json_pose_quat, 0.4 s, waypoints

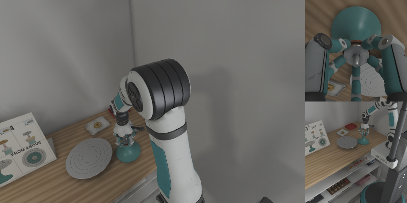R 492 -33 116, 0 0 -100, 23 97 0, 43, tips 0 -30 146, 28 -9 146, 18 24 145, -17 24 145, -27 -9 145. Base. Camera 10 136 799, 62 -46 -64, -59 -81 0
{"arm": {"position": [0.492, -0.033, 0.116], "rotation": [0.000, 0.114, 0.994, -0.001], "gripper": 0.043, "thumb": [0.000, -0.030, 0.146], "index": [0.028, -0.009, 0.146], "middle": [0.018, 0.024, 0.145], "ring": [-0.017, 0.024, 0.145], "little": [-0.027, -0.009, 0.145]}, "base": [0.000, 0.000, 0.000]}

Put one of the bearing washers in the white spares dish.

{"arm": {"position": [0.492, -0.033, 0.138], "gripper": 0.028, "thumb": [0.000, -0.023, 0.143], "index": [0.018, -0.006, 0.142], "middle": [0.011, 0.016, 0.142], "ring": [-0.011, 0.016, 0.141], "little": [-0.018, -0.006, 0.141]}}
